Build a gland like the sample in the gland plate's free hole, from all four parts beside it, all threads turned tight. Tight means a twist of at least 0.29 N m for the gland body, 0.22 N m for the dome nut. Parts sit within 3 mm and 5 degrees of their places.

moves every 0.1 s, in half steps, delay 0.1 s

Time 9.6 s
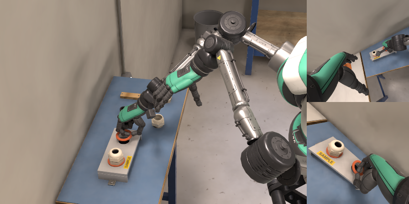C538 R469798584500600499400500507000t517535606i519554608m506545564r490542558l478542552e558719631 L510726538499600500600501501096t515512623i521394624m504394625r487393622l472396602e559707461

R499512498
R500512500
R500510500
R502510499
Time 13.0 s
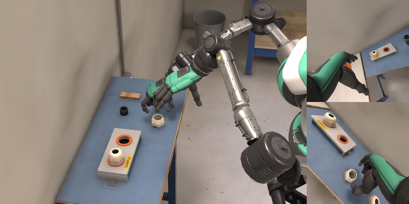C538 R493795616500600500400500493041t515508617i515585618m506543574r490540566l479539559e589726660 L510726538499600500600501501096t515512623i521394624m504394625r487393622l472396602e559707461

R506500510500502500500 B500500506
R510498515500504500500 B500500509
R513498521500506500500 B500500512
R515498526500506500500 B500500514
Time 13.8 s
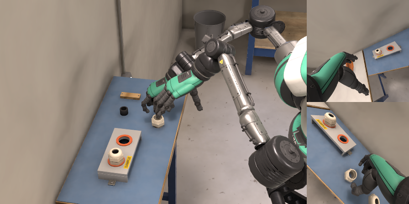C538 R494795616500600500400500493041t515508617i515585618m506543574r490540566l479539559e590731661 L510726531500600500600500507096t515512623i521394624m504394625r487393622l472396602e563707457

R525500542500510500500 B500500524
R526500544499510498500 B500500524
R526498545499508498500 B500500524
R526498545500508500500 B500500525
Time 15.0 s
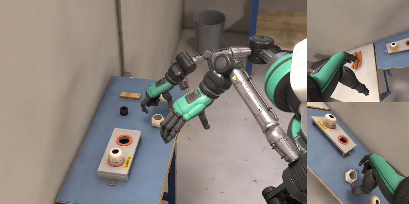C538 R493795615500600500400500493041t515508617i515585618m506543574r490540566l479539559e591761659 L514726507499600500597501526096t515512623i521394624m504394625r487393622l472396602e581707444

R510500520500504500500 B500500511
R508498514 B500500508
R506498509500502500500 B500500505
hold
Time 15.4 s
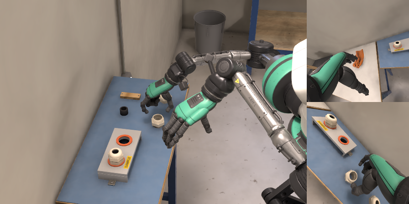C538 R493795615500600500400500492041t515508617i515585618m506543574r490540566l479539559e591763657 L515726504500600500596500529096t515512623i521394624m504394625r487393622l472396602e583707443

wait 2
Rt501499501i500501501
Rt501495504i499507505
Rt502488506i500514506
Rt500485505i500514504
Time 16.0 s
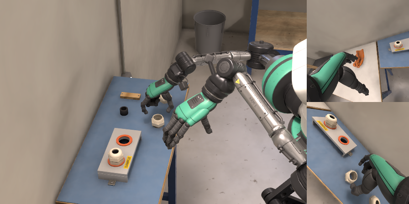C538 R493795615500600500400500492047t515505620i514590622m506543574r490540566l479539559e591764657 L515726504500600500596501529096t515512623i521394624m504394625r487393622l472396602e584707443

Rt499485502i501510501
Rt501492500i501507499
Rt500496500
Ri500502500
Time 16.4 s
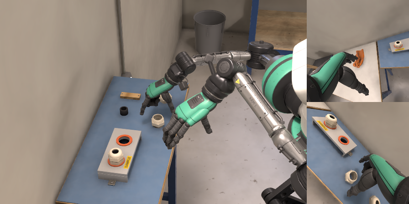C538 R493795615500600500400500492070t516489623i515605623m506543574r490540566l479539559e591764657 L515726504500600500596501529096t515512623i521394624m504394625r487393622l472396602e584707443

Rt499499500
hold
Rt499506502i500498501
R501504502t500512501i500493502
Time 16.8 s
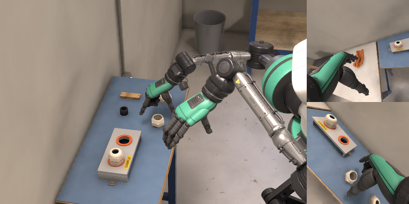C538 R493795615500600500400500492070t515489623i515606624m506543574r490540566l479539559e591764657 L515726504500600500596501529096t515512623i521394624m504394625r487393622l472396602e584707443

R501510502t500511501i500489502
R501516504t500511500i500488501
R501518504t500510500i500488500
R501518504t500510500i500490500
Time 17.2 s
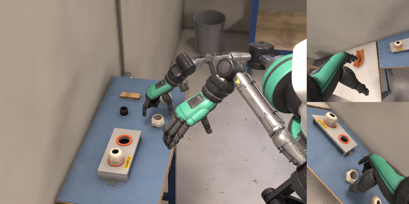C538 R493798615500600500400500492048t515504625i515591626m506543574r490540566l479539559e592765657 L515726504500600500596501529096t515512623i521394624m504394625r487393622l472396602e584707443

R501516502t500505500i500496500
R501516502500502500500t500504500i500496500
R500516500i500498500
R500518500t501512499i501488499m500500498r500500498l500501499
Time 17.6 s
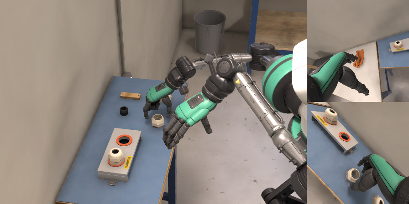C538 R493801616500600500400500493039t515510625i515585626m506543574r490540566l479539559e592765657 L515726504500600500596501529096t515512623i521394624m504394625r487393622l472396602e584707443

R500516500t500501500i500498500m500501500r500499500l500500501
R501516502m500500501r500500501l500500501
R501516502m500500501r500500501
R500512500
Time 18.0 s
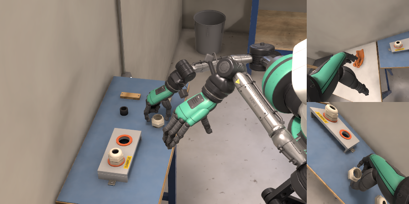C538 R493804616500600500400500493035t515513625i515582626m506544574r490540566l478539560e593766657 L515726504500600500596501529096t515512623i521394624m504394625r487393622l472396602e584707443

Rt500499500
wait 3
Rt500501500i500499500
Rt500505500i500496500
hold
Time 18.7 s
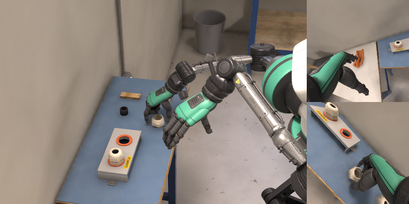C538 R493805616500600500400500493036t515511625i515582626m506544574r490540566l478539560e593766657 L515726504500600500596501529096t515512623i521394624m504394625r487393622l472396602e584707443

Rt500504500i500495500
Rt500504500i500495500
Rt500504500i500494500
Ri500497500
